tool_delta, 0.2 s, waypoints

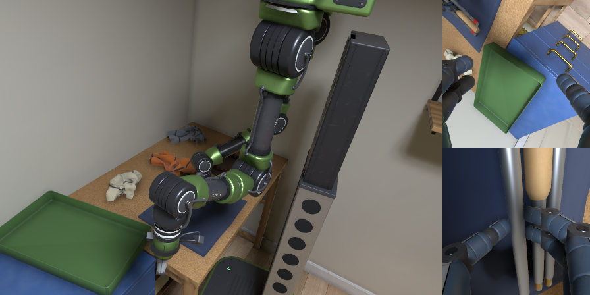R -17 914 987, -36 91 21, -79 -42 45, 11, tips 0 -14 145, 12 15 146, -12 15 146. L -65 636 513, -7 86 50, -3 50 -86, 89, tips 0 53 146, 12 -53 147, -12 -53 147. Base. Camera 939, 7 52 85, 99 -13 0

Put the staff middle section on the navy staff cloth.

R500500500500500500489t500505498i500496498m500496498 L500500500500500500501t500500500i500500500m500500500 B500500500
